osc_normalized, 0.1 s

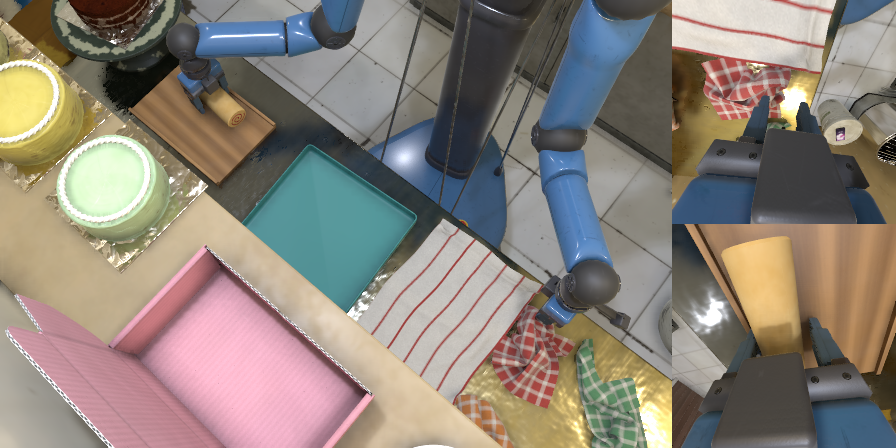R 319 -527 854, 0 0 -100, 97 -25 0, 69. L 394 401 922, 1 0 -100, -98 19 -1, 40. Base. Camera 769 198 2078, -25 -22 -94, -53 85 -5

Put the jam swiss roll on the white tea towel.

[0.000, 0.003, -0.017, 0.000, 0.000, 0.000, -0.47, 0.000, 0.000, 0.000, 0.000, 0.000, 0.000, 0.14, 0.000, 0.000, 0.000]
